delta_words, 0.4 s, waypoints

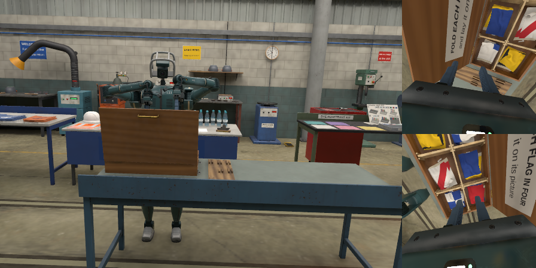R -365 302 2076, -1 98 -18, -1 -18 -98, 28. L -152 249 1973, 0 94 -34, 2 34 94, 50. Base. Camera 663, 1 20 98, 100 -3 0

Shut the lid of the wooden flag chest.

R right 33 up 71 near 14 tipaway 1 L right 29 up 62 near 79 tipaway 0 B500500500
